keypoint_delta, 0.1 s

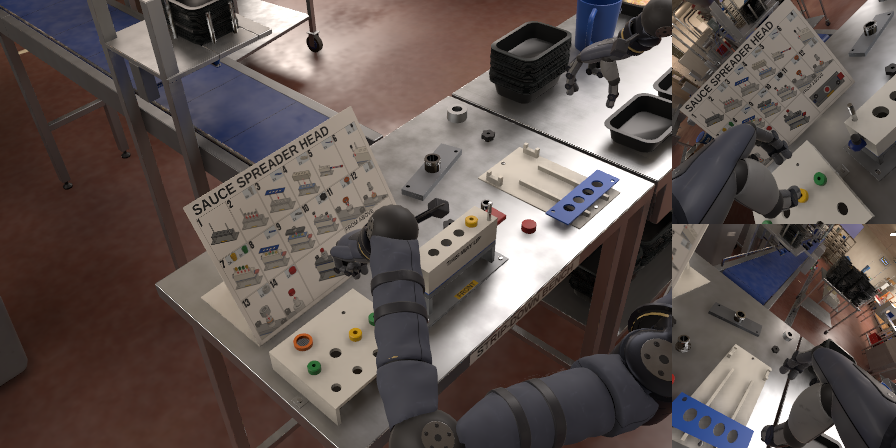R 445 824 1290, 0 100 0, -67 0 74, 70, tips 15 4 125, 24 89 126, 6 89 126, -10 41 66, -21 39 60. L -25 899 882, 1 100 0, 55 0 -84, 36, tips 15 -22 124, 24 -73 126, 7 -72 126, -10 -40 66, -21 -39 60. Base. Camera 1070, -6 66 75, 100 9 0

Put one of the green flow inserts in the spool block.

R500500500503500496497500503t500500500i500500500m500500500r500500500l500500500 L461517465500501500500501500t500500500i500500500m500500500r500500500l500500500 B500500500
